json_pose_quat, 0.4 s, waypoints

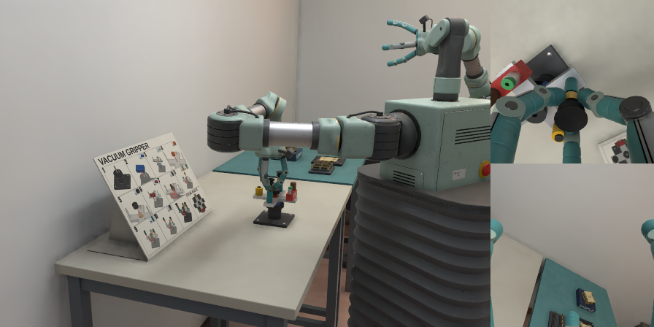R 424 -217 561, 82 57 -7, 58 -81 12, 142, tips 0 -82 147, 71 41 147, -71 41 147. L 386 296 139, -1 0 -100, -56 83 0, 16, tips 0 15 146, 14 -8 146, -14 -9 146. Base. Camera -740 1062 538, 83 -50 -24, -51 -86 1
{"right": {"position": [0.424, -0.217, 0.561], "rotation": [0.165, -0.683, -0.263, -0.661], "gripper": 0.142, "thumb": [0.000, -0.082, 0.147], "index": [0.071, 0.041, 0.147], "middle": [-0.071, 0.041, 0.147]}, "left": {"position": [0.386, 0.296, 0.139], "rotation": [0.003, 0.292, -0.956, -0.001], "gripper": 0.016, "thumb": [0.000, 0.015, 0.146], "index": [0.014, -0.008, 0.146], "middle": [-0.014, -0.009, 0.146]}, "base": [0.000, 0.000, 0.000]}

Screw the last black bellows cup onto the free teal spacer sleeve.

{"right": {"position": [0.424, -0.218, 0.561], "rotation": [0.165, -0.682, -0.263, -0.662]}, "left": {"position": [0.385, 0.294, 0.137], "rotation": [-0.001, 0.289, -0.957, 0.000], "gripper": 0.001, "thumb": [0.000, 0.004, 0.141], "index": [-0.001, 0.000, 0.138], "middle": [0.001, 0.001, 0.138]}, "base": [0.000, 0.000, -0.001]}
